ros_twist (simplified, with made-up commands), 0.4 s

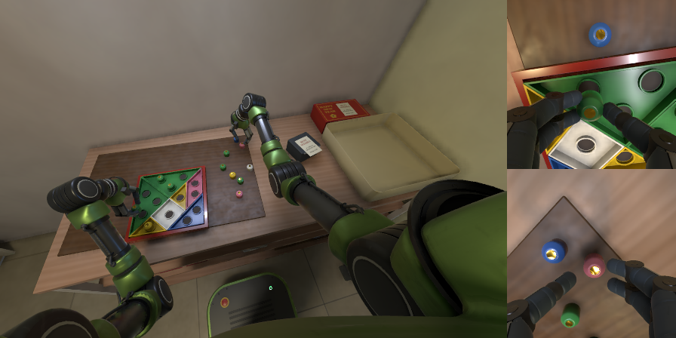R 771 -127 65, 0 0 -100, -65 -76 0, 33, tips 0 -25 145, 12 25 147, -12 24 146. L 498 337 86, 0 0 -100, 96 -29 0, 21, tips 0 19 145, 12 -18 146, -12 -18 147. Base. Camera 106 -18 714, 58 -15 -80, -25 -97 0

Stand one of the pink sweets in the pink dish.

right_twist: {linear: {x: -0.006, y: -0.001, z: -0.049}, angular: {x: 0.02, y: 0.00, z: 0.00}}
right_gripper: {position: 0.033}
right_thumb: {thumb_x: 0.000, thumb_y: 0.000, thumb_z: 0.000}
right_index: {index_x: 0.000, index_y: 0.000, index_z: 0.000}
right_middle: {middle_x: 0.000, middle_y: 0.000, middle_z: 0.000}
left_twist: {linear: {x: -0.008, y: 0.000, z: -0.056}, angular: {x: 0.00, y: 0.00, z: 0.00}}
left_gripper: {position: 0.006}
left_thumb: {thumb_x: 0.000, thumb_y: 0.000, thumb_z: 0.000}
left_index: {index_x: 0.000, index_y: 0.000, index_z: 0.000}
left_middle: {middle_x: 0.000, middle_y: 0.000, middle_z: 0.000}
cmd_vel: {linear: {x: 0.000, y: 0.000}, angular: {z: 0.000}}
